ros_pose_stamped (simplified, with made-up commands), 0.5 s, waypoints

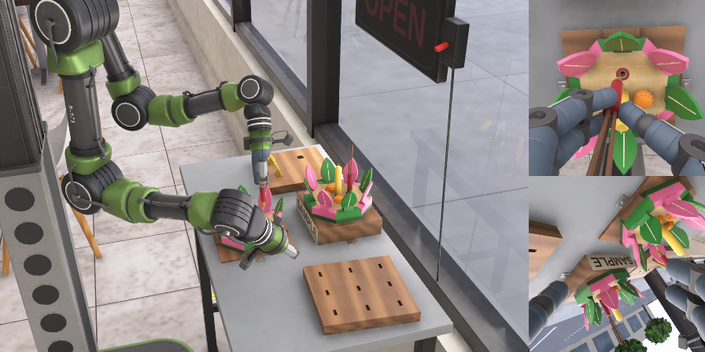R 419 -294 165, 26 74 -62, -68 59 42, 78, tips 0 -48 146, 12 47 147, -12 47 147. L 455 -38 165, 1 6 -100, -12 -99 -6, 1, tips 0 9 145, 12 -8 146, -12 -10 146. Base. Camera 159 -1406 986, 19 85 -50, 97 -24 -4
right_pose: {position: {x: 0.4192, y: -0.2942, z: 0.1645}, orientation: {x: -0.293, y: 0.851, z: 0.342, w: 0.271}}
right_gripper: {position: 0.0784}
right_thumb: {thumb_x: 0.0000, thumb_y: -0.0483, thumb_z: 0.1458}
right_index: {index_x: 0.0115, index_y: 0.0471, index_z: 0.1465}
right_middle: {middle_x: -0.0115, middle_y: 0.0473, middle_z: 0.1468}
left_pose: {position: {x: 0.4553, y: -0.0383, z: 0.1648}, orientation: {x: -0.998, y: 0.062, z: -0.002, w: 0.029}}
left_gripper: {position: 0.0014}
left_thumb: {thumb_x: 0.0000, thumb_y: 0.0092, thumb_z: 0.1448}
left_index: {index_x: 0.0115, index_y: -0.0085, index_z: 0.1460}
left_middle: {middle_x: -0.0115, middle_y: -0.0102, middle_z: 0.1464}
base: {forward: 0.0000, left: 0.0000, turn_left: 0.000}

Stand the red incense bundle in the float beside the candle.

right_pose: {position: {x: 0.4194, y: -0.2939, z: 0.1646}, orientation: {x: -0.293, y: 0.851, z: 0.342, w: 0.270}}
right_gripper: {position: 0.0793}
right_thumb: {thumb_x: 0.0000, thumb_y: -0.0486, thumb_z: 0.1458}
right_index: {index_x: 0.0115, index_y: 0.0480, index_z: 0.1472}
right_middle: {middle_x: -0.0115, middle_y: 0.0480, middle_z: 0.1467}
left_pose: {position: {x: 0.4497, y: -0.0446, z: 0.1294}, orientation: {x: -0.998, y: 0.062, z: -0.002, w: 0.026}}
left_gripper: {position: 0.0000}
left_thumb: {thumb_x: 0.0000, thumb_y: 0.0008, thumb_z: 0.1415}
left_index: {index_x: 0.0115, index_y: -0.0027, index_z: 0.1431}
left_middle: {middle_x: -0.0115, middle_y: -0.0016, middle_z: 0.1432}
base: {forward: 0.0000, left: 0.0001, turn_left: 0.000}
